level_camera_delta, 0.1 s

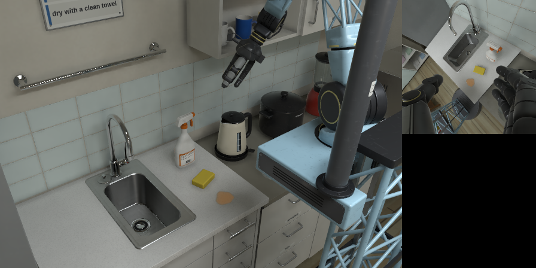R 112 636 1364, -53 83 -16, 22 32 92, 116, tips 0 -71 177, 30 68 179, 0 68 179, -30 68 179. Camera 2040, 0 55 84, 100 0 0

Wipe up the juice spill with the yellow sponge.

R488551492504504485504t500498499i500503500m500503500r500503500
